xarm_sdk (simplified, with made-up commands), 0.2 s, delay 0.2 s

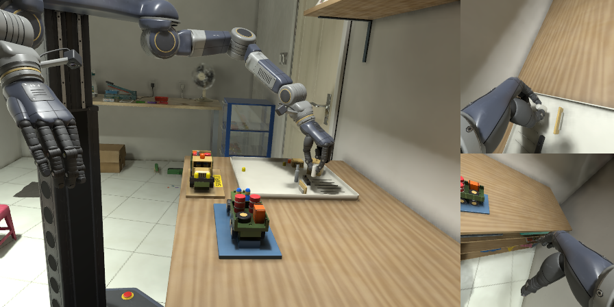R 400 -286 203, 0 0 -100, 100 0 0, 96, tips 15 -12 123, 21 106 124, 4 106 125, -13 107 122, -28 104 102. L 559 407 89, 1 0 -100, -100 8 -1, 2, tips 15 -33 124, 16 -57 125, 6 -44 68, -9 -40 61, -21 -40 55. Base. Camera 928 -538 387, -57 78 -27, 80 60 6
right.set_servo_cartesian([399.6, -286.3, 203.1, -179.8, -0.1, 90.0])
right.set_gripper_position(850)
right.move_thumb(14.9, -12.0, 123.1)
right.move_index(21.1, 105.6, 124.2)
right.move_middle(3.9, 106.3, 125.3)
right.move_ring(-12.6, 106.7, 121.6)
right.move_little(-28.2, 104.4, 102.2)
left.set_servo_cartesian([559.3, 406.8, 89.5, -179.7, 0.2, -94.3])
left.set_gripper_position(20)
left.move_thumb(15.1, -33.2, 123.7)
left.move_index(16.0, -56.8, 125.3)
left.move_middle(6.4, -44.1, 68.3)
left.move_ring(-9.4, -40.2, 60.6)
left.move_little(-20.7, -40.2, 54.6)
base.move(0.0, 0.0, 0.0)

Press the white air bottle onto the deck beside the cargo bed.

right.set_servo_cartesian([399.8, -287.1, 202.8, -179.8, -0.1, 90.0])
left.set_servo_cartesian([564.1, 319.5, 114.8, -179.9, 0.4, -82.8])
left.set_gripper_position(0)
left.move_thumb(16.8, -45.1, 120.2)
left.move_index(17.9, -45.5, 121.3)
left.move_middle(6.4, -44.1, 65.3)
left.move_ring(-9.4, -40.2, 57.6)
left.move_little(-20.7, -40.2, 52.6)
